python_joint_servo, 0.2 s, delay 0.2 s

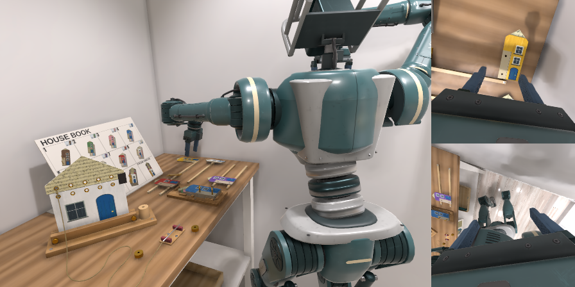R joints -16 142 64 120 -30 88 -112, 251 -131 378, 0 0 -100, 0 -100 0, 110. L joints 84 48 -93 68 -103 80 -98, 580 401 60, 11 19 -98, 86 -51 0, 71. Torso joints 377. Base. Camera -634 364 438, 96 -7 -27, -9 -99 -5
right.servo_j([-0.273, 2.482, 1.125, 2.100, -0.522, 1.545, -1.960])
right.gripper.move(0.110)
left.servo_j([1.469, 0.834, -1.627, 1.180, -1.801, 1.389, -1.717])
left.gripper.move(0.071)
torso.move(0.377)
base.move(0.000, 0.000, 0.000)

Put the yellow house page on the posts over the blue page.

left.servo_j([1.456, 0.719, -1.616, 0.913, -1.787, 1.359, -1.826])
